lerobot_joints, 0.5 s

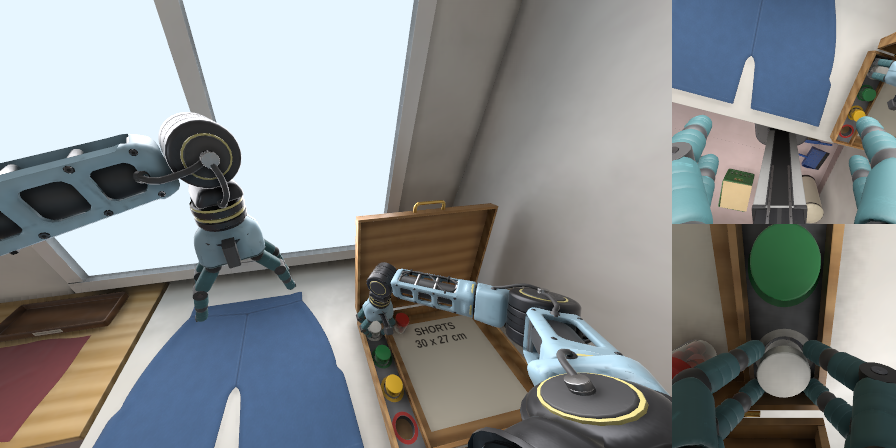R joints 37 58 -61 93 63 -74 -43, 443 -324 59, 0 0 -100, 26 97 0, 29, tips 19 -23 130, 19 23 130, -19 24 131, -19 -25 131. L joints 114 14 -88 90 -67 98 -12, 411 -14 440, 0 0 -100, 0 -100 0, 112, tips 19 66 131, 19 -66 131, -19 -66 131, -19 66 131. Torso joints 771. Base. Head -26 34. Camera 134 -40 729, 74 -36 -56, -43 -90 0
{"right_j1.pos": 37.3, "right_j2.pos": 58.1, "right_j3.pos": -61.0, "right_j4.pos": 93.3, "right_j5.pos": 62.9, "right_j6.pos": -74.2, "right_j7.pos": -43.0, "right_grip.pos": 26, "right_thumb_x.pos": 18.9, "right_thumb_y.pos": -22.9, "right_thumb_z.pos": 130.3, "right_index_x.pos": 18.6, "right_index_y.pos": 22.7, "right_index_z.pos": 130.2, "right_middle_x.pos": -18.6, "right_middle_y.pos": 24.4, "right_middle_z.pos": 130.5, "right_ring_x.pos": -18.6, "right_ring_y.pos": -24.7, "right_ring_z.pos": 130.6, "left_j1.pos": 113.9, "left_j2.pos": 13.9, "left_j3.pos": -88.0, "left_j4.pos": 89.6, "left_j5.pos": -66.7, "left_j6.pos": 97.6, "left_j7.pos": -12.3, "left_grip.pos": 100, "left_thumb_x.pos": 18.6, "left_thumb_y.pos": 66.1, "left_thumb_z.pos": 131.0, "left_index_x.pos": 18.6, "left_index_y.pos": -66.1, "left_index_z.pos": 131.0, "left_middle_x.pos": -18.6, "left_middle_y.pos": -66.1, "left_middle_z.pos": 131.0, "left_ring_x.pos": -18.6, "left_ring_y.pos": 66.1, "left_ring_z.pos": 131.0, "t1.pos": 770.7, "forward.pos": 0.0, "left.pos": 0.0, "turn_left.pos": 0.0, "pan.pos": -25.7, "tilt.pos": 34.2}

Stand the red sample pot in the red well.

{"right_j1.pos": 37.9, "right_j2.pos": 58.8, "right_j3.pos": -60.5, "right_j4.pos": 94.7, "right_j5.pos": 63.4, "right_j6.pos": -75.4, "right_j7.pos": -42.6, "right_grip.pos": 52, "right_thumb_x.pos": 19.0, "right_thumb_y.pos": -37.2, "right_thumb_z.pos": 131.3, "right_index_x.pos": 18.6, "right_index_y.pos": 37.4, "right_index_z.pos": 131.0, "right_middle_x.pos": -18.6, "right_middle_y.pos": 36.6, "right_middle_z.pos": 131.3, "right_ring_x.pos": -18.6, "right_ring_y.pos": -36.9, "right_ring_z.pos": 131.6, "left_j1.pos": 113.9, "left_j2.pos": 13.9, "left_j3.pos": -88.0, "left_j4.pos": 89.6, "left_j5.pos": -66.7, "left_j6.pos": 97.6, "left_j7.pos": -12.3, "left_grip.pos": 100, "left_thumb_x.pos": 18.6, "left_thumb_y.pos": 66.1, "left_thumb_z.pos": 131.0, "left_index_x.pos": 18.6, "left_index_y.pos": -66.1, "left_index_z.pos": 131.0, "left_middle_x.pos": -18.6, "left_middle_y.pos": -66.1, "left_middle_z.pos": 131.0, "left_ring_x.pos": -18.6, "left_ring_y.pos": 66.1, "left_ring_z.pos": 131.0, "t1.pos": 770.7, "forward.pos": 0.0, "left.pos": 0.0, "turn_left.pos": 0.0, "pan.pos": -25.7, "tilt.pos": 34.2}
